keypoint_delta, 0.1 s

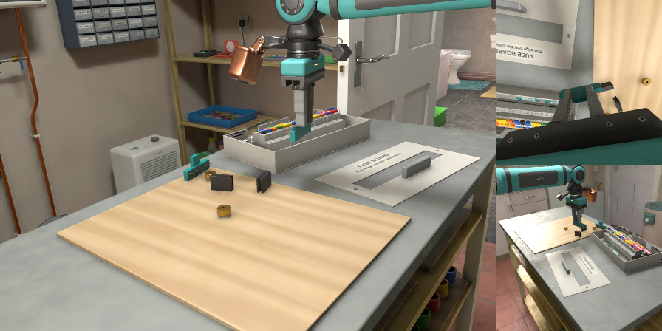R 100 234 872, 0 100 0, -48 0 -88, 26. Base. Camera 377, -2 35 94, 100 6 0

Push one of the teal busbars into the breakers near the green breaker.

R491501563491501475509501524
